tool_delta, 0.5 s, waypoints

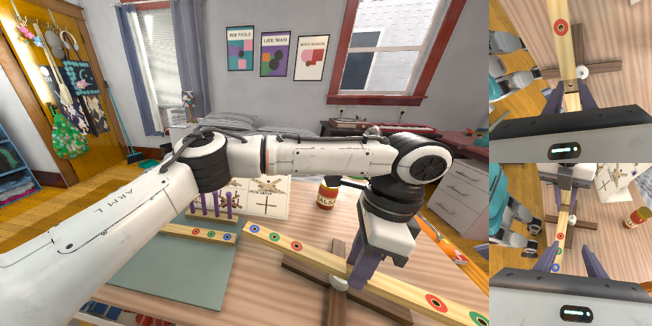R 407 261 156, -51 82 27, 47 0 89, 59. L 230 352 208, -1 100 -1, 46 1 89, 35. Base. Camera 476, 0 43 90, 100 0 0

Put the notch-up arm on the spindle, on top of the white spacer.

R500500500 L494503509500500500489
